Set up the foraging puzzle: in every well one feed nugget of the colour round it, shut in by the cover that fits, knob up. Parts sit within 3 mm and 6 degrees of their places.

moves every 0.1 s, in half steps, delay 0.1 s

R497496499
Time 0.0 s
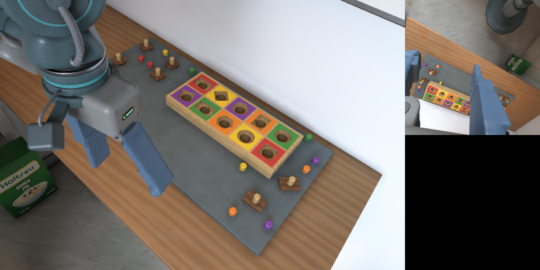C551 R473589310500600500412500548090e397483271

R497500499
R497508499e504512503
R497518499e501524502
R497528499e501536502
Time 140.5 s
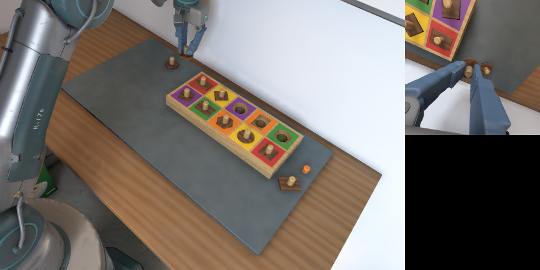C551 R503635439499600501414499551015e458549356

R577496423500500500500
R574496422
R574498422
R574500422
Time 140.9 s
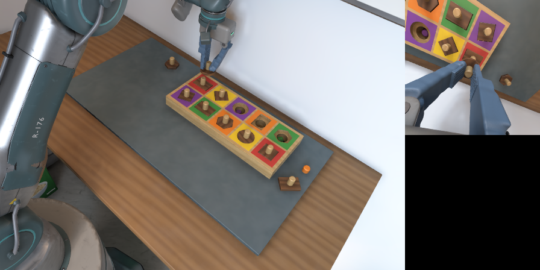C551 R519635422499600501414498551015e464546348

R573502425
R572512426
R564528433
R543542452
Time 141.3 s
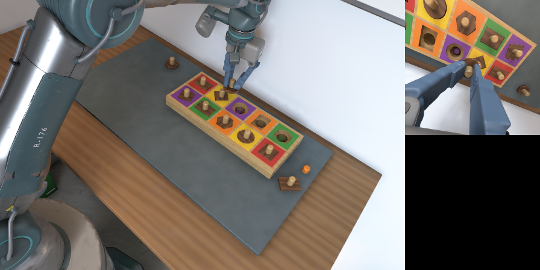C551 R536638406499600501414498551015e471546342

R519548477
R503532493
R499508498500500500500
hold
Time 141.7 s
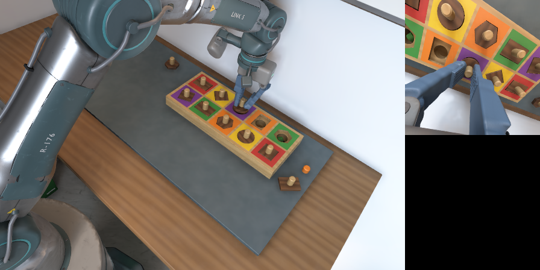C551 R540646401499600501414498551015e474548342

hold
hold
hold
R496498500
R494498501
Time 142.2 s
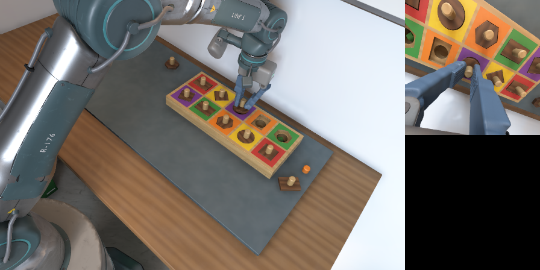C551 R540646401498600501414498551015e474548342

R494496501
R496496500
hold
hold
R497500499
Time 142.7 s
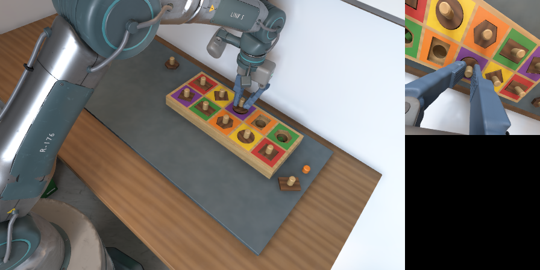C551 R540646401498600501414498551015e474548342

R499502498502500499500
R499506498
R496506498
R497504499
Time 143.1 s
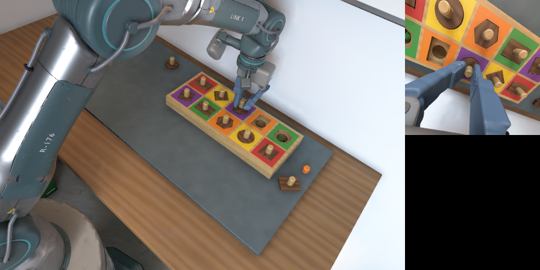C551 R540648401499600502414498551015e474548342

R497500499
hold
hold
R497500499
R497504499500500500511
